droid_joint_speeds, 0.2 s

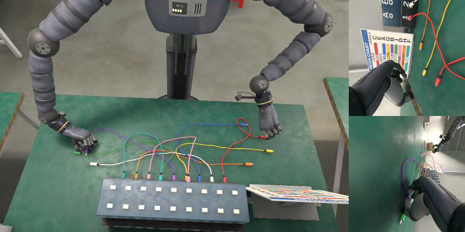R joints 49 52 -126 46 -150 -58 154, 450 -420 801, 68 17 -72, -24 97 1, 4, tips 17 33 106, 18 62 107, 7 43 74, -10 40 66, -21 39 60. L joints -6 61 -46 117 -25 -67 46, 384 391 906, 20 66 -72, -96 28 0, 10, tips 18 -29 106, 18 -64 107, 6 -43 74, -10 -40 66, -22 -39 60. Torso joints 869. Base. Camera 791 -37 1760, -49 1 -87, -2 100 2

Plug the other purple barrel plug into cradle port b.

[-0.04, -0.05, 0.01, -0.10, 0.02, -0.04, 0.02, 0.99, 0.000, 0.000, 0.000, 0.005, -0.008, -0.001, 0.000, 0.000, 0.000, 0.000, 0.000, 0.000, 0.000, 0.000, 0.000, 0.00, 0.00, 0.00, 0.00, 0.01, 0.00, -0.01, 0.90, 0.000, 0.000, 0.000, 0.000, 0.000, 0.000, 0.000, 0.000, 0.000, 0.000, 0.000, 0.000, 0.000, 0.000, 0.000, -0.001, 0.000, 0.000, 0.00]
